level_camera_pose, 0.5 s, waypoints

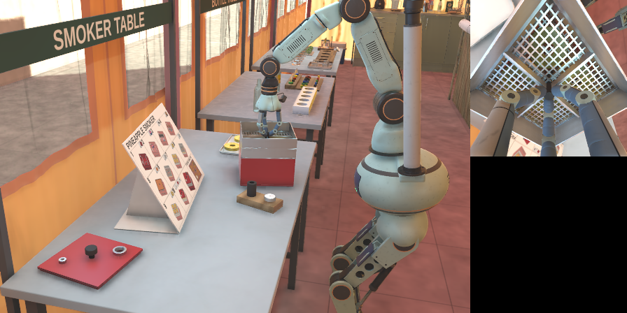R 137 601 1784, 1 100 -2, 29 -2 -96, 11, tips 0 -13 145, 12 7 146, -12 7 146. Base. Camera 785, 1 37 93, 100 -2 0
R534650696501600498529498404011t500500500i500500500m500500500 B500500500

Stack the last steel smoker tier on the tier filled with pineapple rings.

R534651696500600498529498404020t500495501i505503500m496503500
